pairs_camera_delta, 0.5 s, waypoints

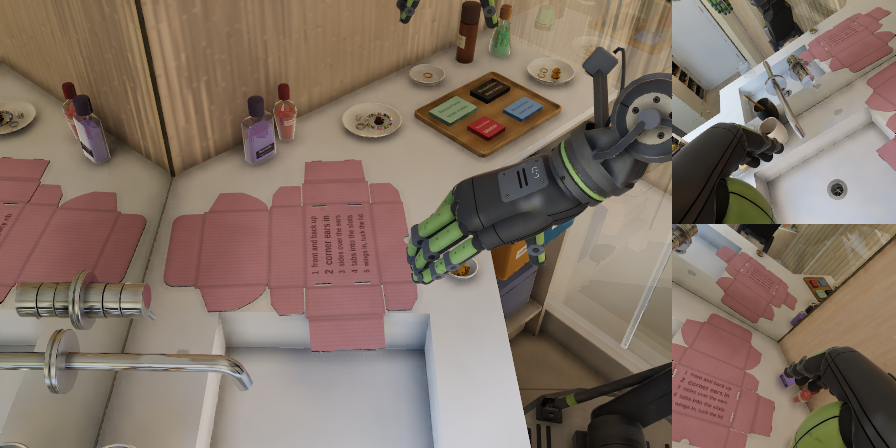R 154 -284 967, 0 73 68, -98 -12 13, 96, tips 15 -12 123, 21 106 124, 4 106 125, -13 107 122, -28 104 102. L 140 29 694, -3 64 77, 100 3 2, 96, tips 15 12 123, 21 -106 124, 4 -106 125, -13 -107 122, -28 -104 102. Base. Camera 1715, 0 -73 -68

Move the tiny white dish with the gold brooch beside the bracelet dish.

R: position x=+0 y=+0 z=-1 rotation rx=+0.1 ry=+0.0 rz=+0.0 | L: position x=-34 y=+90 z=-13 rotation rx=+12.3 ry=-8.4 rz=-10.6 | base forward=+0 left=+0 turn_left=+0.0
